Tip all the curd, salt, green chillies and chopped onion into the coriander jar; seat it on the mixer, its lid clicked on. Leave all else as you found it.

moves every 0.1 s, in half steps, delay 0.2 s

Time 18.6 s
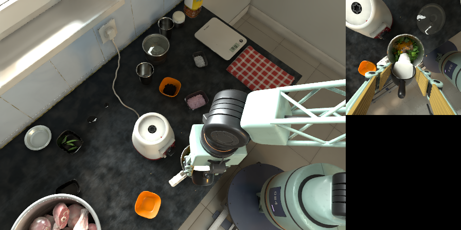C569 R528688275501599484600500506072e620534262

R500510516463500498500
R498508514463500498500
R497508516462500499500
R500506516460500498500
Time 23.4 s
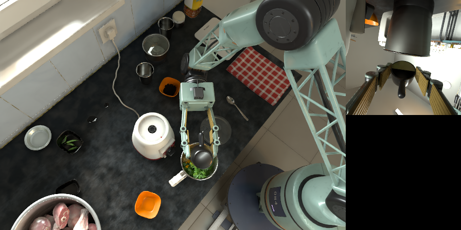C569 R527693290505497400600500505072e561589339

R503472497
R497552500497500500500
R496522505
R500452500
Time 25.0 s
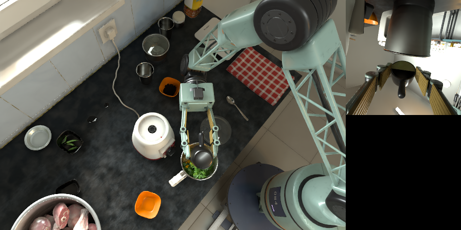C569 R527693289505496400600500506072e560590339

hold
hold
hold
hold
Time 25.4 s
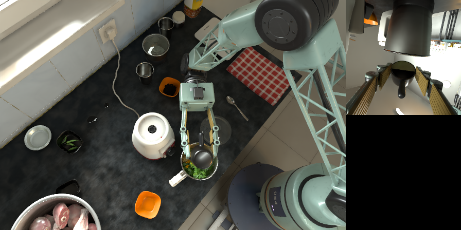C569 R527693289505496400600500505072e561590339

hold
hold
hold
hold
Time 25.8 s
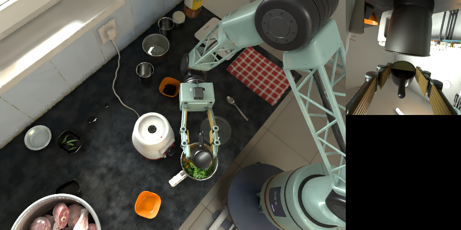C569 R527693289505496400600500505072e561590339

hold
hold
hold
hold
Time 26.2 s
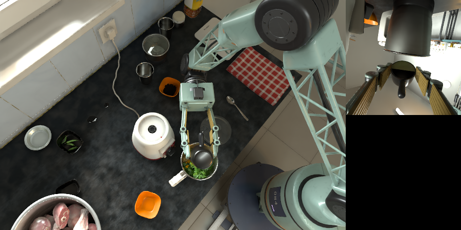C569 R527693289505496400600500505072e561590339

hold
hold
hold
hold
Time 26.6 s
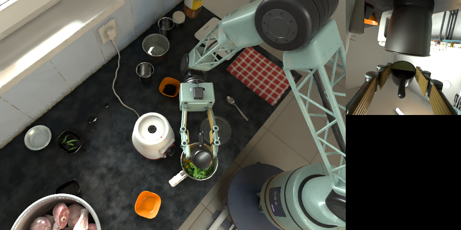C569 R527693289505496400600500505072e561590339

hold
hold
hold
hold
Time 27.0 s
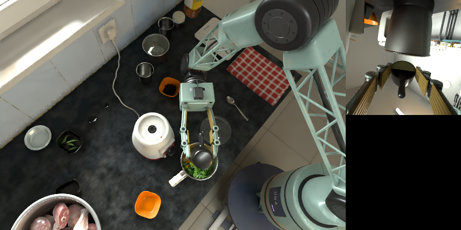C569 R527693289505496400600500505072e561590339

hold
hold
hold
hold
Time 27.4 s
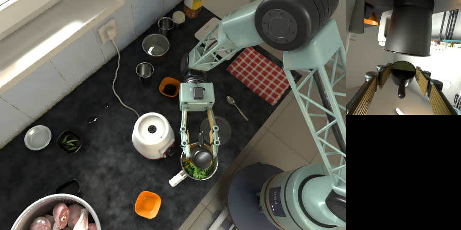C569 R527693289505496400600500505072e561590339

hold
hold
hold
hold
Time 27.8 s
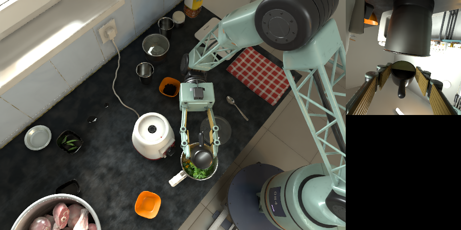C569 R527693289505496400600500505072e561590339

hold
R500500500502500501500
R500502497513500500500
R501504493526500500500
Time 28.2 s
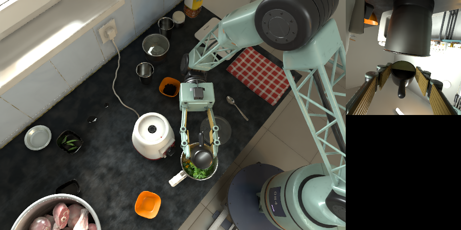C569 R527693289505496400600500505072e561590339

R502506486543500502500
R501506483553500502500
R501498483557500503500
R500492484556500502500
